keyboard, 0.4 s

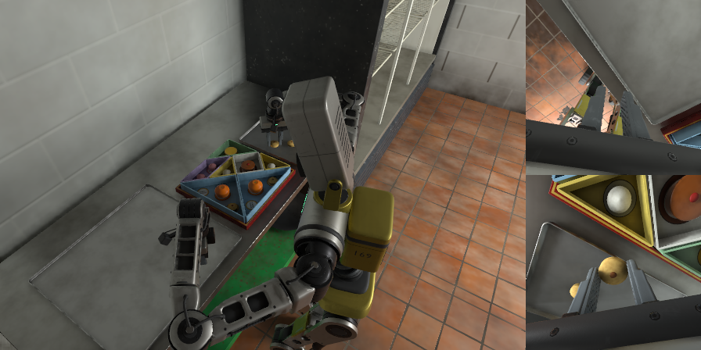R 33 941 1142, 0 100 1, -99 0 -16, 36. L -188 900 573, 0 100 0, -14 0 99, 22. Base. Camera 1031, -1 70 71, 100 1 0

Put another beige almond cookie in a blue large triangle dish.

R> a77 r1 s56 e3 x2
